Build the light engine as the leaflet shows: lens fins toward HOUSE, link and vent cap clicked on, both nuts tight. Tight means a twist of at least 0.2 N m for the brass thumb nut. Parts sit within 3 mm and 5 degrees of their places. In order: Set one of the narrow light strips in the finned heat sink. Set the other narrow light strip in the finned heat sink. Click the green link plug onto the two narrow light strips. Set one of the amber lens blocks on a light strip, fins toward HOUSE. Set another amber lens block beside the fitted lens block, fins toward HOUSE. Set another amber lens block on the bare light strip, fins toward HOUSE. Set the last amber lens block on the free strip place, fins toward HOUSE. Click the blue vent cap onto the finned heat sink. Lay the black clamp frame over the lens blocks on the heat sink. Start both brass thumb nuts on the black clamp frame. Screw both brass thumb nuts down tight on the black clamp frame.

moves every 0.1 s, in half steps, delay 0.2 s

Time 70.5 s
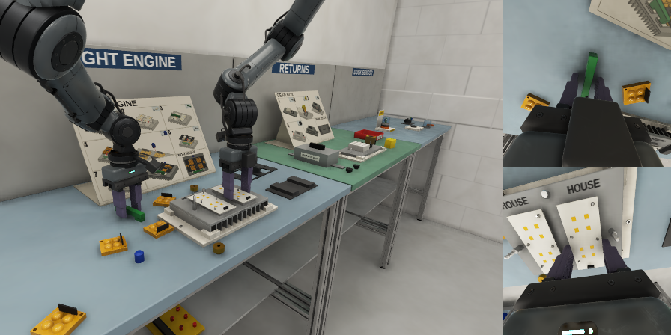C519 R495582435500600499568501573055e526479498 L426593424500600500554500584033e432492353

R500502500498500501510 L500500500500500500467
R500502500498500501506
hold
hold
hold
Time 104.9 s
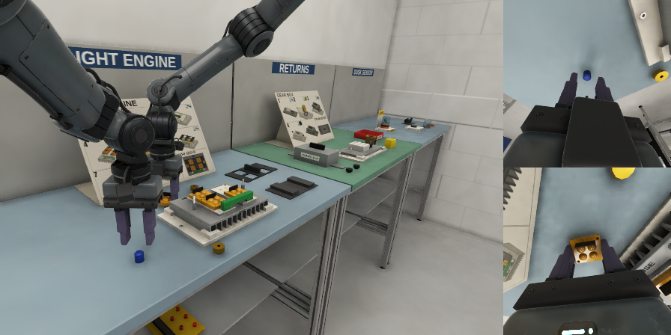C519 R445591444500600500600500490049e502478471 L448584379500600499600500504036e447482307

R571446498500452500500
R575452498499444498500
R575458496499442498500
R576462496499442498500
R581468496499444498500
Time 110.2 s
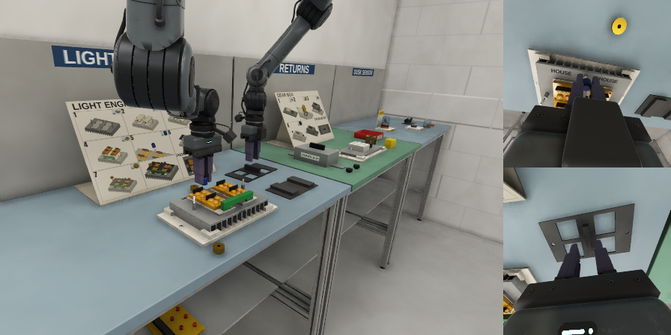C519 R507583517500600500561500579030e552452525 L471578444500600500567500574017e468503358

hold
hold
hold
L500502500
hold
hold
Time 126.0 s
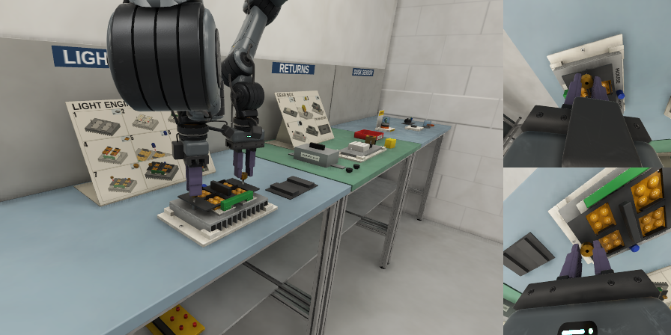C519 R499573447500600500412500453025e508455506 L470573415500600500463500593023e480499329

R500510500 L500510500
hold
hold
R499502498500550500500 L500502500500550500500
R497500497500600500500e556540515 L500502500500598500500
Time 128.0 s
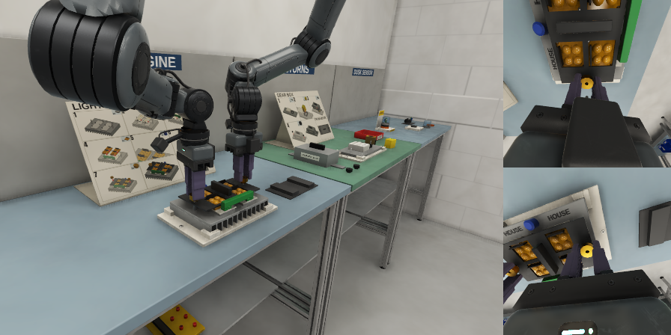C519 R499575448500600500582500557023e549484501 L470575416501600500548500412023e457499336

R499500498500614500500 L496500500501614502500e431480536
R499500498500614500500 L496500502501614502500
R499500498501614502500 L496500502501614502500
R499500498499614503500 L496500502500614500500
R497500497498612501500 L496500502502614499500
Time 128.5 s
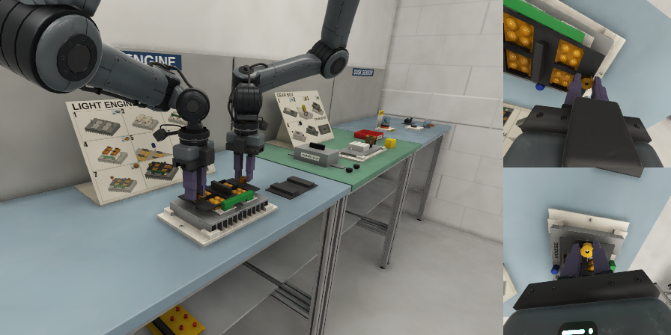C519 R500575448500600500588500452023e561491491 L470575415500600500443500418023e438494346

R497500497500612500500 L496500502503614501500e458476533
R495500498501614502500 L497500503501614502500
R496500500501614502500 L499500503500614500500
R496500500501614502500 L499500503500614500500
R496500500501614502500 L499500503500614500500
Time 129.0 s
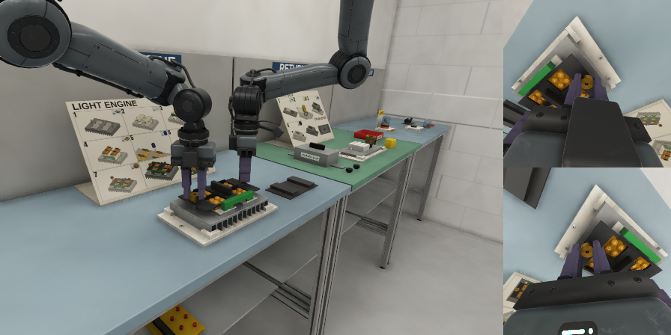C519 R500575447500600500497500400023e573497474 L470575415500600500401500514023e425487357

R494500501498614501500 L501500502502612499500
R494500502498614501500 L501500502500614500500
R494498502501612502500e520496470 L501500502500614500500e482472540
R495498504501612502500 L503500503500614500500e477458558
R495500504501606502510 L503500501500606500510e475436593
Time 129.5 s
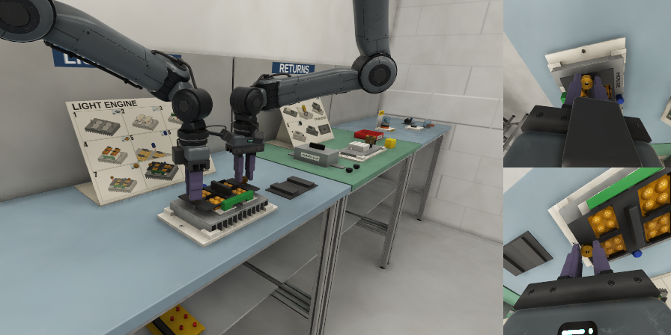C519 R499575446501600500409500459023e583499457 L470575415500600500468500595023e416479369

R496500506499574494500 L504500498502570506500
Le501486532
L501498497502506504500
hold
R498500501499500498500
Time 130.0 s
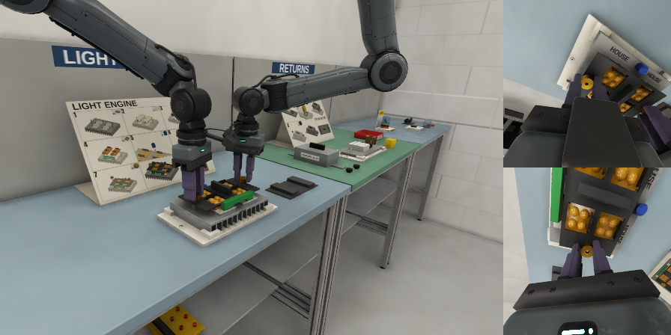C519 R499575446499600500404499529024e586498453 L470575416501600500539500592024e411468384

R499500498499492498500 L498500501501490502500
R501500497500450500500 L501500502500450500500
R502500499500406500500 L503500501500408500500
R503500501502388499500 L500502500500390500500
R500500500500386500500e474504541 L498502501500384500500
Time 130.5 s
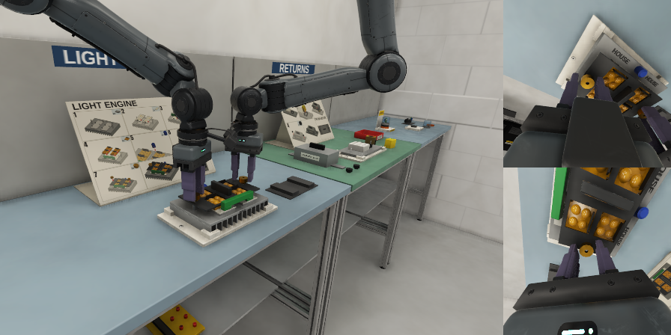C519 R499575447500600500401500514033e585498453 L470575415500600500524500597033e411470382

R500500496500386500500 L497502499496384500500
R501500506502386499500 L501500502498386501500
R500500500502386499500 L500500500500386500500
R497500499499386498500e457492562 L499500498500386500500
R498500501499386498500 L500500500500386500500
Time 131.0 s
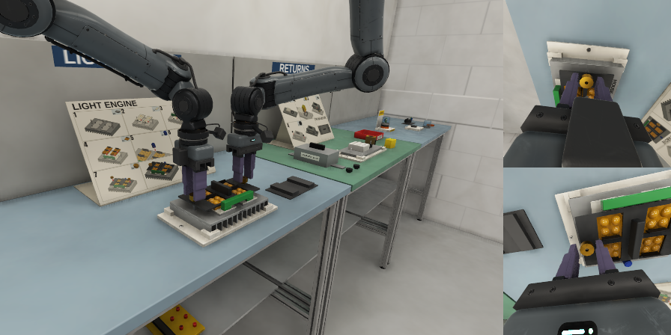C519 R499575447499600500442500418033e579498465 L470575416500600500425500566033e416479369

R501500502499388498500 L501500502500386500500
R502502499499388498500 L502502499500386500500
R500500500500386500500 L500500500500386500500
R500500500500386500500 L498500501498386501500
R500500500500388500500 L500500500498386501500e548530460
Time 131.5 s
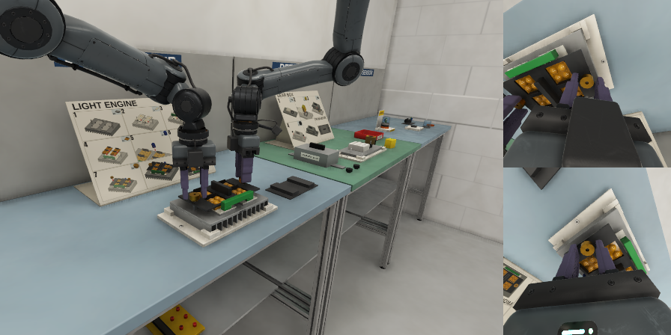C519 R499575447500600500547500412033e567494483 L470575415501600500407501463033e424486358

R499500498500388500500 L502500499501386502500
R499500498499386498500 L502500499501386502500
R500500500499386498500 L499500503500386500500
R500500500500386500500 L498500501500386500500
R500500500500388500500 L502500499500388500500
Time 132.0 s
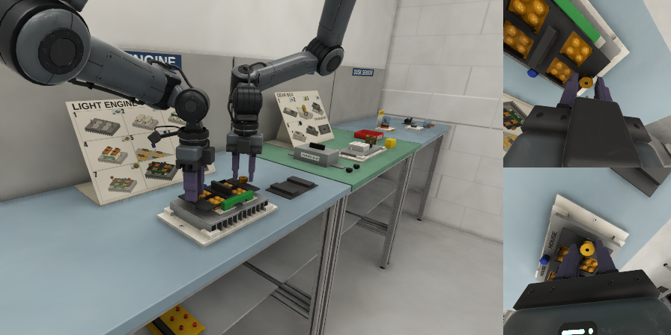C519 R499575447500600500600500502033e555488496 L470575415500600500492500400033e437494347

R500500500500386500500 L502500499500388500500
R500498500500386500500 L500500500500386500500
R499498498500386500500 L500500500501386502500
R499500498500386500500 L500500500501386502500
R500500500500388500500 L499498503500388500500
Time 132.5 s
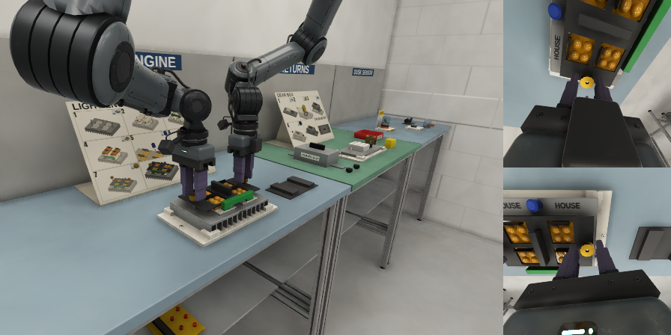C519 R499575447500600500543500590033e544480503 L470575415501600500585499448033e455499337

R500500500500388500500 L501498502500388500500
R500500500499386498500 L501500502501388502500
R500500500499386498500 L498500501501388502500
R498500501500386500500e444462506 L498500501500388500500
R500500500500386500500 L500500500500388500500
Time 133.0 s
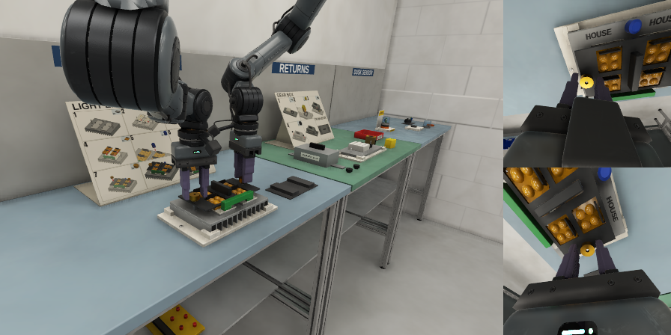C519 R499575447500600500439500579033e531472507 L470575415500600500585500553033e469499330

R500498500500386500500 L500498500501388502500
R500498500500386500500 L500498500501388502500
R500500500500396500467 L501500502501396502467
R505498487499434498500 L493500505498432501500
R500500500502478499500 L502502499497476499500
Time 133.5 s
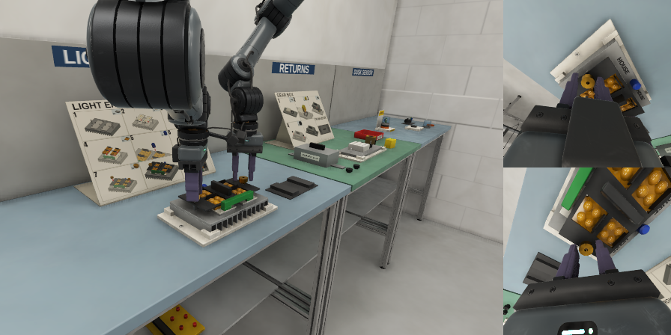C519 R498575449500600501402500481033e516461508 L471575415501600500493500600033e477498327

L500500500
hold
hold
hold
hold
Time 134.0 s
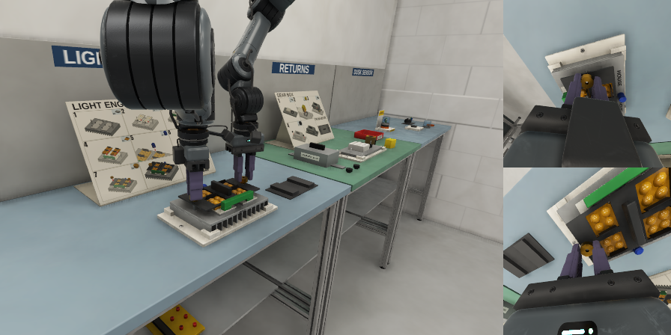C519 R499575447500600500411500454023e511459506 L470575416500600500463500593023e478498328

R497500499500548500500 L497500499501550502500
R497500499500598500500 L497500499501600502500
R497500499499614503500 L497500499500614500500
R498500501500616500500 L502500499500616500500e467500503
R498500501498620494500 L500500500503620507500
R498500501500616500500 L499500498500616500500
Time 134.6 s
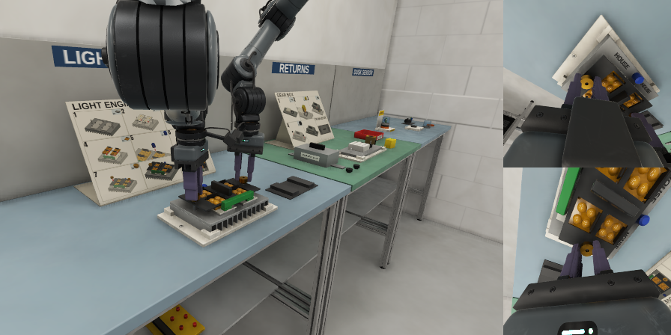C519 R499575447499600500402499521024e520464508 L470575416501600500530500595023e479498328

R500500500500614500500 L499500498500616500500
R500500500500614500500 L499500498500616500500
R500500500500614500500 L499500498500616500500
R500500500500614500500 L499500498501616502500
R500500500500614500500 L499500498501614502500
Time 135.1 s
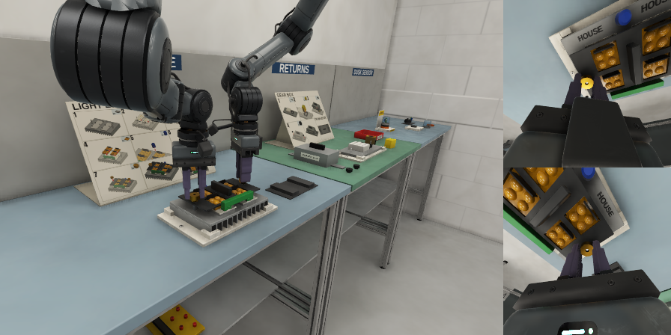C519 R499575447500600500487500599023e537476506 L470575416501600500600499503023e464499332

R500500500500614500500 L497500499501614502500
R499500498500614500500 L497500499499616503500
R499502498500614500500 L497500499501616502500
R497502499500614500500 L496500500501616502500
R497502499500614500500 L496500500501616502500
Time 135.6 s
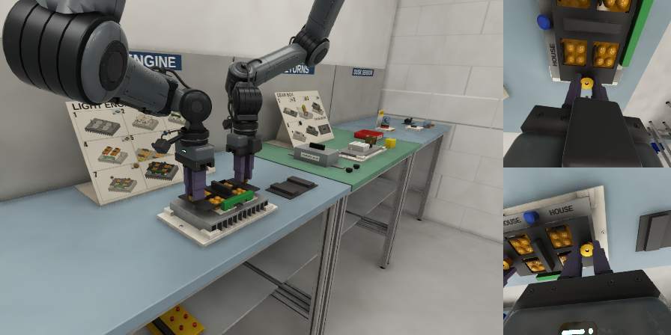C519 R499575447500600500583500556023e549484500 L470575416501600500548500412023e446497341

R497502499500614500500 L496500500501616502500
R497502499500614500500 L496500500501614502500
R497502499501614502500 L496500502501614502500
R497502499501614502500 L496500502501616502500
R496502500500614500500 L496500502501616502500
